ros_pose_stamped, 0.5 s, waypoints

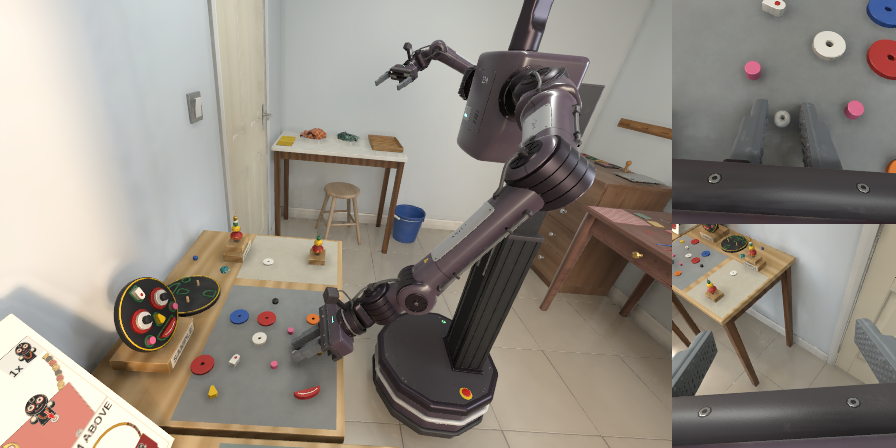R 355 -430 488, 63 61 -47, 70 -71 2, 110. L 537 526 16, 77 13 -63, 17 -99 0, 25. Base. Camera 469 969 566, 3 -88 -47, -99 -8 9
right_pose: {position: {x: 0.3546, y: -0.4296, z: 0.4882}, orientation: {x: -0.792, y: -0.332, z: -0.478, w: 0.185}}
right_gripper: {position: 0.1100}
left_pose: {position: {x: 0.5367, y: 0.5265, z: 0.0162}, orientation: {x: -0.899, y: -0.078, z: -0.429, w: 0.035}}
left_gripper: {position: 0.0245}
base: {forward: 0.0000, left: 0.0000, turn_left: 0.000}

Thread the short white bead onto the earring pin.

right_pose: {position: {x: 0.3545, y: -0.4298, z: 0.4882}, orientation: {x: -0.791, y: -0.332, z: -0.479, w: 0.185}}
left_pose: {position: {x: 0.5359, y: 0.5261, z: 0.0164}, orientation: {x: -0.899, y: -0.078, z: -0.429, w: 0.035}}
left_gripper: {position: 0.0000}
base: {forward: -0.0001, left: 0.0002, turn_left: 0.000}
